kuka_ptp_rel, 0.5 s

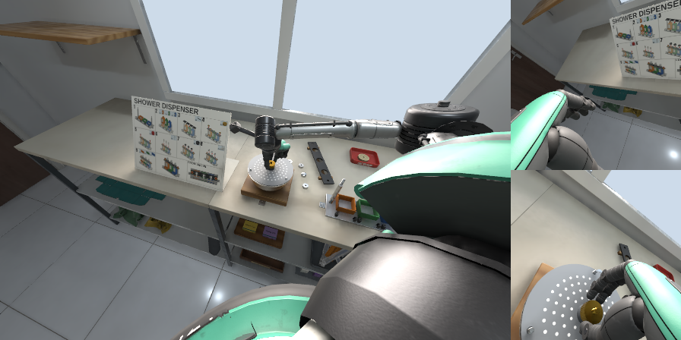R joints 69 69 -83 120 41 -95 112, 433 -335 121, 0 0 -100, 51 -86 0, 30, tips 16 24 124, 24 67 125, 6 70 126, -11 43 56, -22 42 51. L joints 89 66 -53 132 79 -100 60, 381 197 391, 0 0 -100, -100 0 0, 96, tips 15 12 123, 21 -106 124, 4 -106 125, -13 -107 122, -28 -104 102. Torso joints 356. Base. Head -32 45. Camera 83 -43 554, 58 -37 -72, -53 -85 2

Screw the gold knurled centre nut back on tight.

R: PTP_REL {A1 -2.67, A2 16.47, A3 0.55, A4 1.40, A5 11.31, A6 43.86, A7 -57.69}
R: GRIP(42.8)
R: SET_thumb({thumb_x -0.6, thumb_y -3.0, thumb_z 0.0})
R: SET_index({index_x -1.0, index_y 3.5, index_z 0.0})
R: SET_middle({middle_x 0.0, middle_y 3.9, middle_z -1.0})
R: SET_ring({ring_x 1.2, ring_y -2.8, ring_z 7.5})
R: SET_little({little_x 0.7, little_y -1.6, little_z 5.7})
L: PTP_REL {A1 -0.05, A2 0.00, A3 -0.04, A4 -0.10, A5 -0.05, A6 0.06, A7 -0.09}
